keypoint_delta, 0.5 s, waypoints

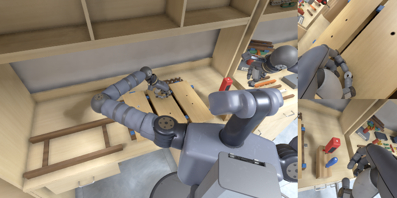R 445 489 571, 0 100 0, 28 0 96, 10, tips 18 29 106, 18 65 108, 6 43 74, -10 40 66, -22 39 59. L 91 784 759, 0 100 0, -100 0 -7, 5, tips 18 -32 107, 19 -60 108, 7 -44 65, -10 -42 58, -22 -41 52. Base. Camera 1624, 0 72 69, 100 -1 0

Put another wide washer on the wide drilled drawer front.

R500500500501500504499500495t500500500i500500500m500500500r500500500l501500500 L500512499495500502504500502t500501500i500499500m500500500r500500500l501500501 B500500500
